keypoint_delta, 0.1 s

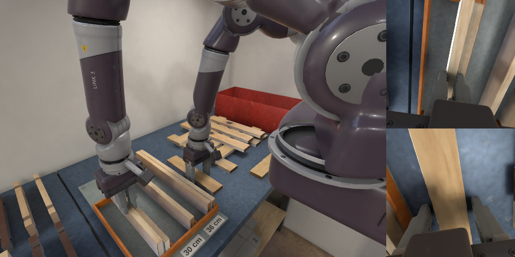R 12 442 530, -1 100 0, 74 0 68, 63. L -169 386 355, 0 100 2, 70 -1 71, 13. Base. Camera 456, -1 44 90, 100 2 0

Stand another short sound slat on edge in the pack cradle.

R500500500500500500500500500 L502502502492500491510500509 B500500500
